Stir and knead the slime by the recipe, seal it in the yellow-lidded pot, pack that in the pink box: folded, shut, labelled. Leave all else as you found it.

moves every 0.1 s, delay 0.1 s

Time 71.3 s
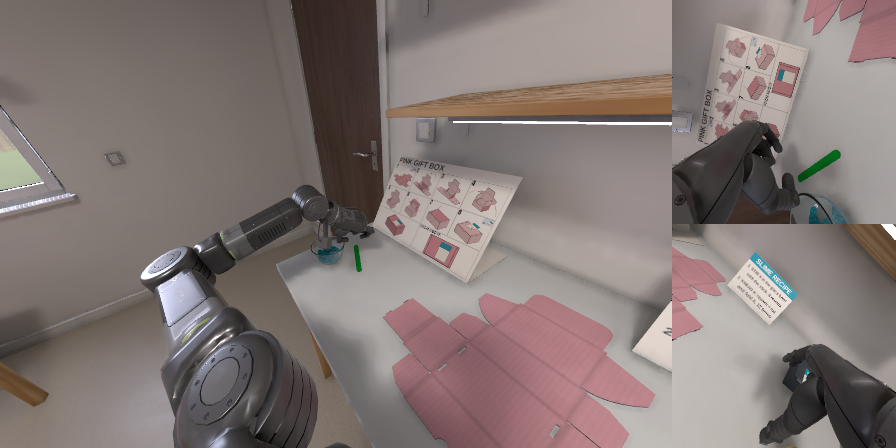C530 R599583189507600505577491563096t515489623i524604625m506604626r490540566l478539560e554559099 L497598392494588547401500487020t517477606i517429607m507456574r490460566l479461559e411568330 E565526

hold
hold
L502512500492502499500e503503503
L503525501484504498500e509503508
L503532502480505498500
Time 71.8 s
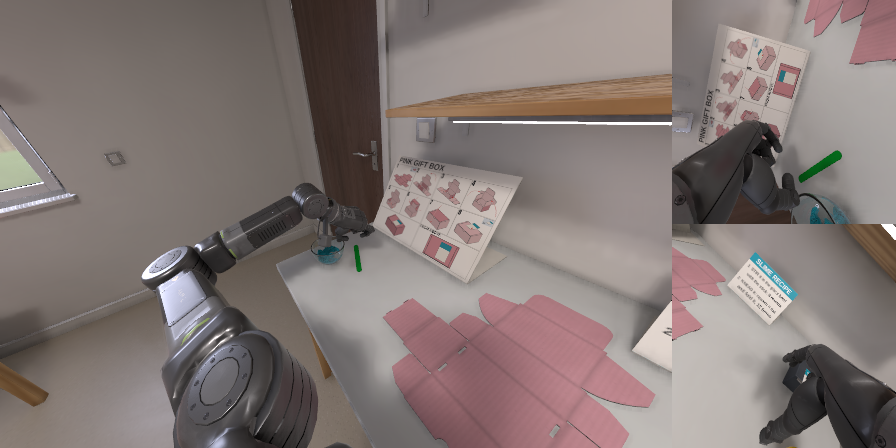C530 R599583189507600505577491563096t515489623i524604625m506604626r490540566l478539560e554559099 L497601392495591540401500489020t517477606i517429607m507456574r490460566l479461559e413568332 E565526

L502531502482504498500
L502529500489502499500
L501528499
L500527499
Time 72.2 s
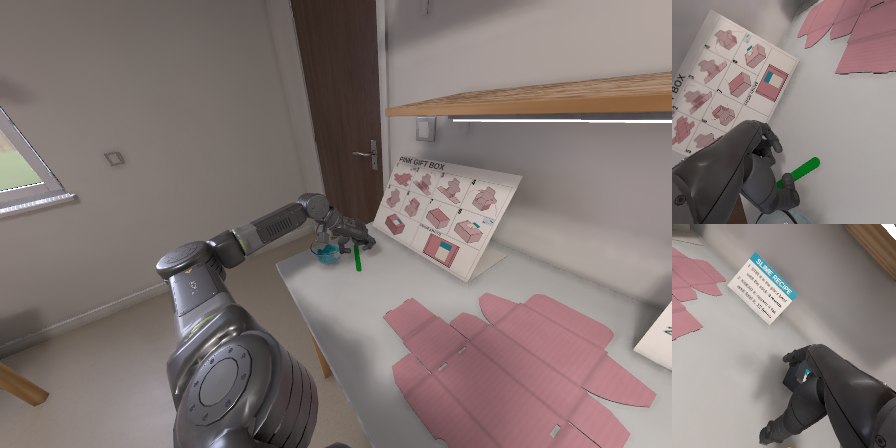C530 R598583189507600505577491563096t515489623i524604625m506604626r490540566l478539560e553559098 L498614392499598521400500493020t517477606i517429607m507456574r490460566l479461559e415567334 E565526

L500525499
L501516500
hold
hold
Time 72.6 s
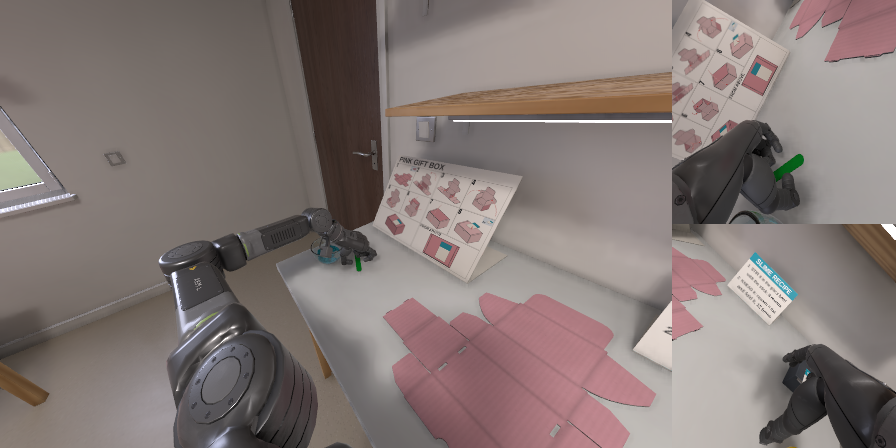C530 R598583189507600505577491563096t515489623i524604625m506604626r490540566l478539560e553559098 L498623392499598521400500493020t517477606i517429607m507456574r490460566l479461559e415567334 E565526

L500499499
hold
L500501499
L501503500
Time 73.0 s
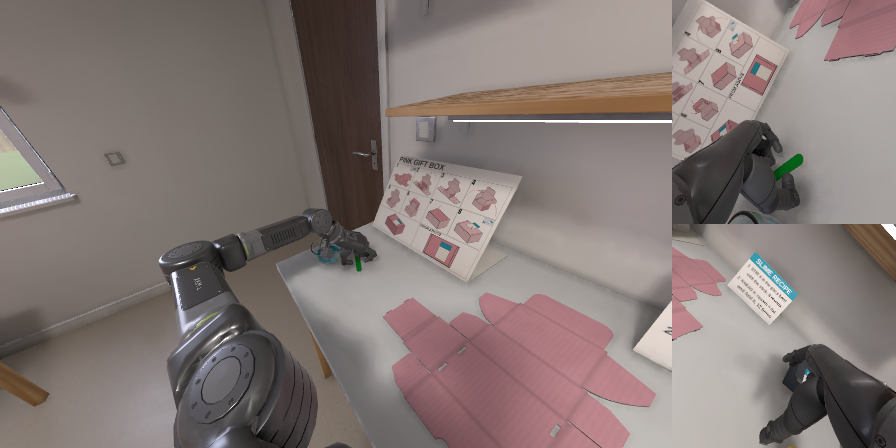C530 R598583189507600505577491563096t515489623i524604625m506604626r490540566l478539560e553559099 L498623392499598521400500493020t517477606i517429607m507456574r490460566l479461559e415567334 E565526

L501504500
L501504500
L500504499
L500504499
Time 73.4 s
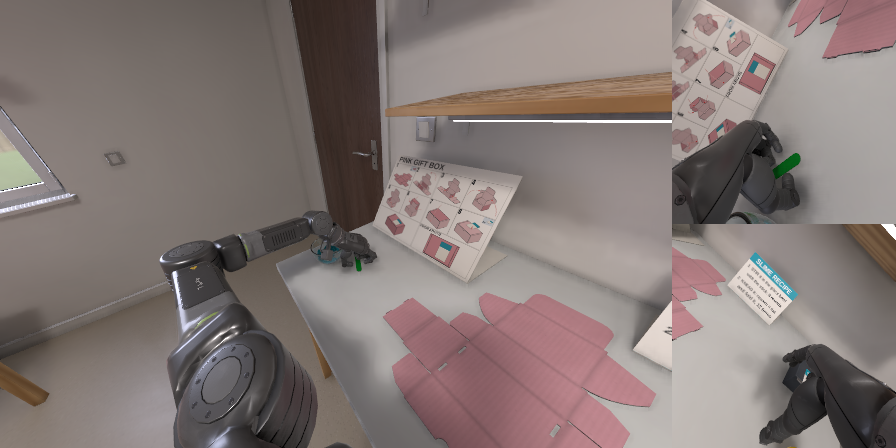C530 R598583189507600505577491563096t515489623i524604625m506604626r490540566l478539560e553559098 L498625392499598521400500493020t517477606i517429607m507456574r490460566l479461559e415567334 E565526

L501504499
L501505500
L501505500
L501499500
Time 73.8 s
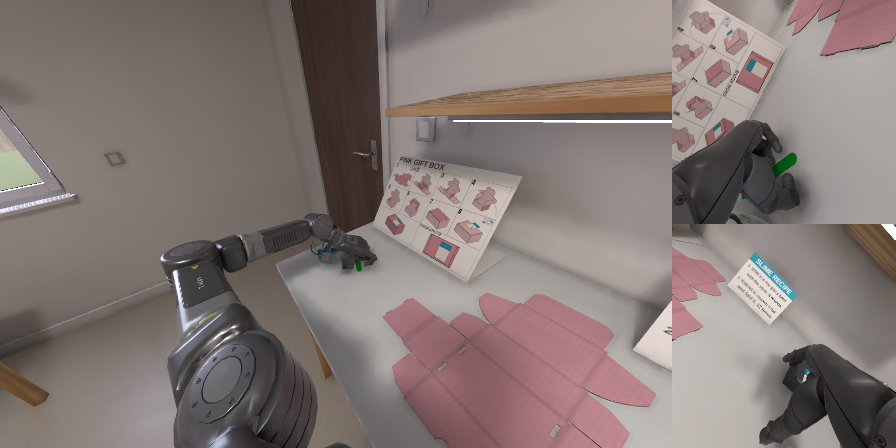C530 R598583189507600505577491563096t515489623i524604625m506604626r490540566l478539560e553559099 L498627392499598521400500493020t517477606i517429607m507456574r490460566l479461559e416567335 E565526

hold
L500499500
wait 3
Lt500499500i500501501
Lt500495500i500505501
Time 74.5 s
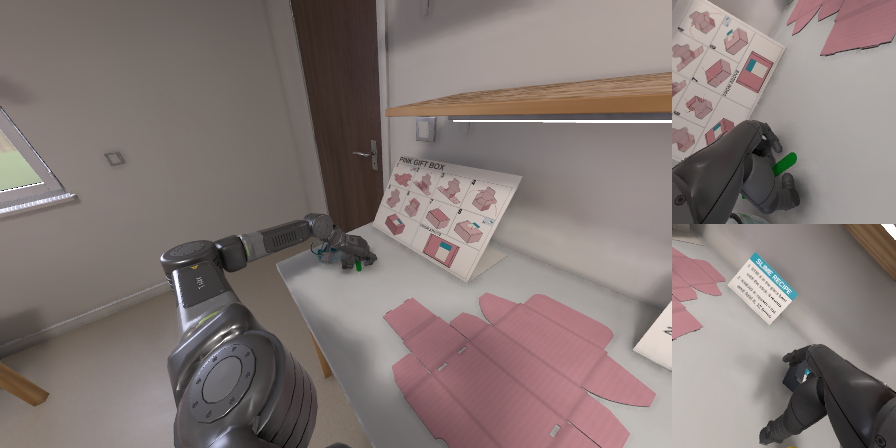C530 R598583189507600505577491563096t515489623i524604625m506604626r490540566l478539560e553559099 L498626392499598521400500493020t517477606i517429607m507456574r490460566l479461559e415567335 E565526

hold
Li500505500
Li501505500
Lt500499500i501505500
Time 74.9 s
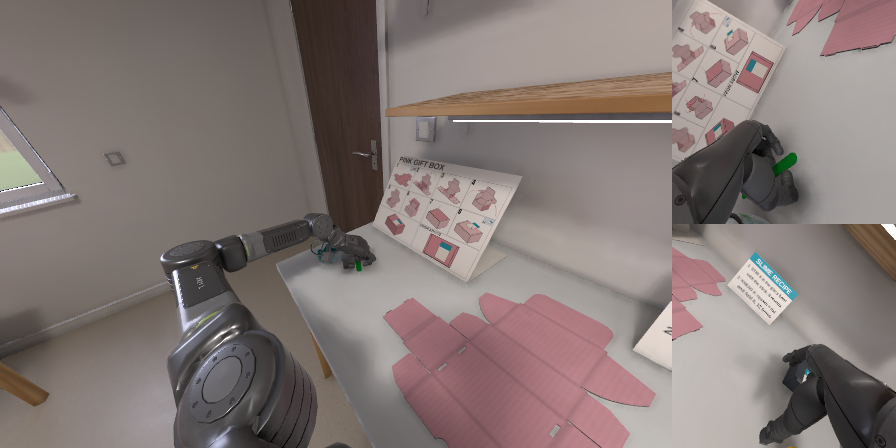C530 R598583189507600505577491563096t515489623i524604625m506604626r490540566l478539560e553559099 L498626392499598521400500493012t517472606i517435608m507456574r490460566l479461559e415567335 E565526

Lt500498500i500505500
Lt500497500i500505500
Lt500496500i500505500
Lt500496500i500505500
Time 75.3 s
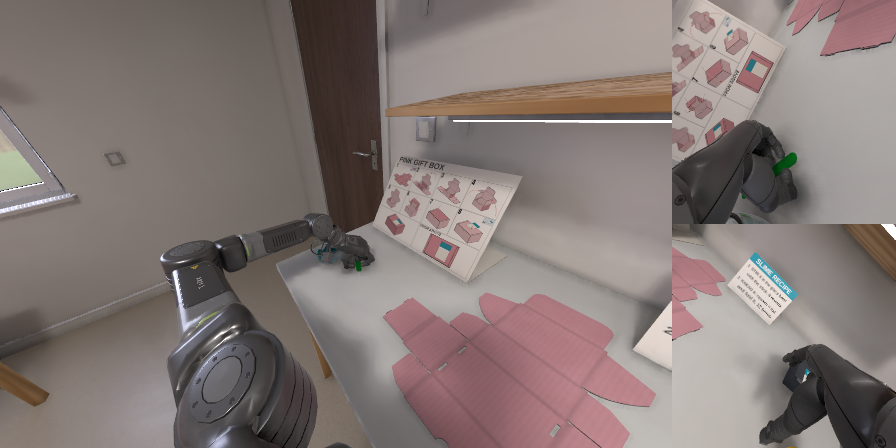C530 R598583189507600505577491563096t515489623i524604625m506604626r490540566l478539560e553559099 L498626392499598521400500493006t517469607i518441608m507456574r490460566l479461559e415567335 E565526

Lt500496500i500505500
Lt501499499i501502499
Lt501497497i501503497m500500497r500500497l500500498
Ll501500497
Lt501495497i501505498m500500497r500500497
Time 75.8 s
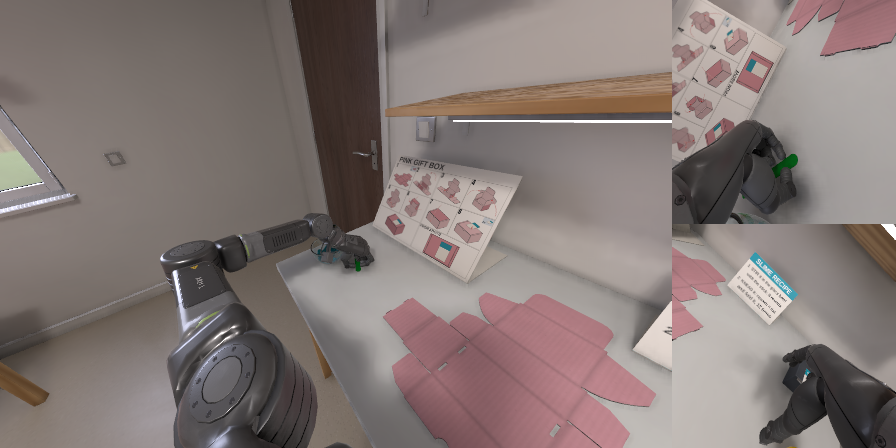C530 R598583189507600505577491563096t515489623i524604625m506604626r490540566l478539560e553559099 L498626392499598521400500493005t517468607i519441607m507456572r490460564l479461558e415567335 E565526

L501500500m500500497r500500497l501499497
hold
L501501500m500500497r500500497l500500498
Lm500500497r500500497l500500498
